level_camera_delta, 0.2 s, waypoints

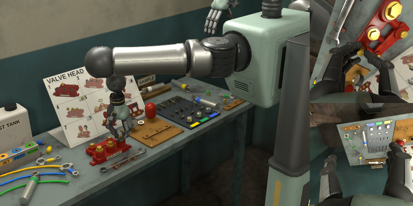R 286 477 1759, 0 100 0, -77 0 -64, 126, tips 0 -75 145, 23 74 147, 0 74 147, -23 74 147. L -163 809 1388, 0 100 0, -96 0 28, 14, tips 0 15 144, 23 -7 144, 0 -17 147, -23 -7 144. Base. Camera 873, -1 43 90, 100 3 0

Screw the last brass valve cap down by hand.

R501500501500500500500 L501500501500554500486t500490496i500500500m500510497r500500500 B500499500
